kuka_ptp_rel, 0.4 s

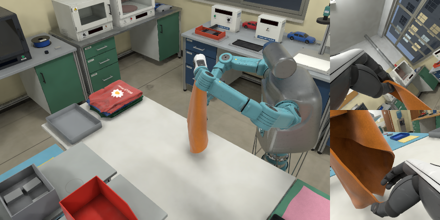R joints 99 28 -113 98 22 -1 135, 509 73 139, -31 81 -49, 94 35 0, 44, tips 15 17 124, 21 76 125, 4 76 125. L joints -33 133 66 71 7 57 117, 534 157 567, 20 -74 -64, -17 62 -77, 0, tips 14 -37 125, 21 -48 125, 4 -47 125. Torso joints 249. Base. Camera 490 1357 1204, 14 -79 -60, -99 -15 -4

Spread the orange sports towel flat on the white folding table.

R: PTP_REL {A1 -4.20, A2 -1.26, A3 3.39, A4 1.34, A5 -1.11, A6 -2.97, A7 -1.43}
R: GRIP(25.0)
R: SET_thumb({thumb_x 1.6, thumb_y 18.1, thumb_z -3.4})
R: SET_index({index_x 0.0, index_y -13.2, index_z -2.5})
R: SET_middle({middle_x 0.8, middle_y -8.5, middle_z -1.5})
